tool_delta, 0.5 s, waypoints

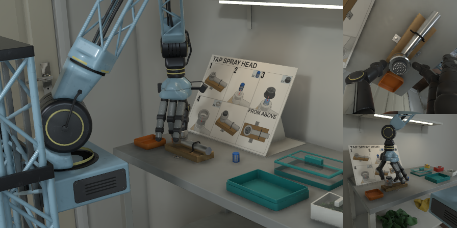R -4 549 1809, 0 100 0, -35 0 -94, 66, tips 0 -46 176, 30 113 167, 0 43 178, -30 107 170. Camera 628, -1 27 96, 100 5 0

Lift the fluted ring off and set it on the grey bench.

R499500500500500552501t500501500i500512490m500501500r500518486
